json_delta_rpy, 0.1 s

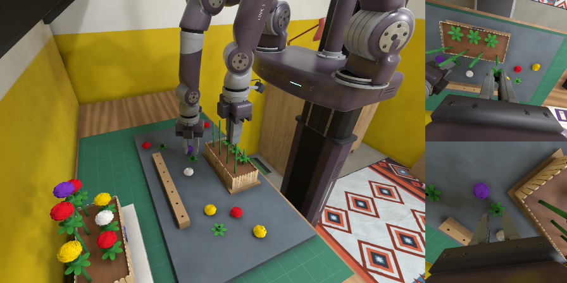R 424 -109 67, 1 1 -100, -85 52 0, 28. L 356 73 212, -1 0 -100, 1 100 0, 14. Base. Camera 643 526 564, -36 -74 -57, -90 44 0

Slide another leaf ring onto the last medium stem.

{"right": {"position": {"x": -1.0, "y": -0.2, "z": -7.8}}, "left": {"position": {"x": -5.0, "y": 0.3, "z": -4.8}, "grip": 0.00}}
